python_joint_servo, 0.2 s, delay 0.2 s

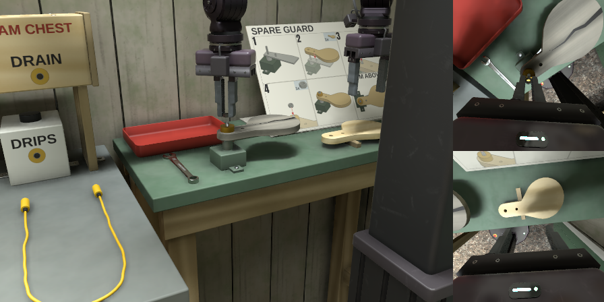R joints 55 69 -88 117 -67 -25 133, 331 -275 137, 0 0 -100, 1 -100 0, 70. L joints 66 25 -101 100 -73 -25 121, 361 60 119, 0 0 -100, -67 -74 0, 12. Torso joints 946. Base. Camera -378 377 330, 86 -37 -35, -40 -92 -2
right.servo_j([0.962, 1.199, -1.537, 2.045, -1.165, -0.432, 2.316])
right.gripper.move(0.070)
left.servo_j([1.159, 0.443, -1.757, 1.753, -1.272, -0.434, 2.119])
left.gripper.move(0.012)
torso.move(0.946)
base.move(0.000, 0.000, 0.000)

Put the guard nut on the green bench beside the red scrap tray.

right.servo_j([0.962, 1.199, -1.537, 2.043, -1.165, -0.431, 2.314])
left.servo_j([1.181, 0.376, -1.747, 1.642, -1.273, -0.386, 2.009])
left.gripper.move(0.000)
